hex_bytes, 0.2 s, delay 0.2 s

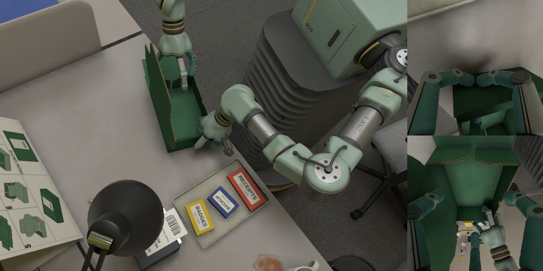R 24 783 568, 15 89 -44, 96 -23 -15, 106, tips 0 -64 147, 51 29 147, -52 30 147. L 114 891 410, -26 96 -8, -63 -24 -74, 10, tips 0 11 128, 9 -5 129, -16 -8 129. Base. Camera 1660, 12 89 44, 99 -13 0

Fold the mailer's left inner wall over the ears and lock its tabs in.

77783086484B87C7EF59F80081F8007DB7F180081D7E9800804802800800800800FFF8008008008008008008097F37FF800800800
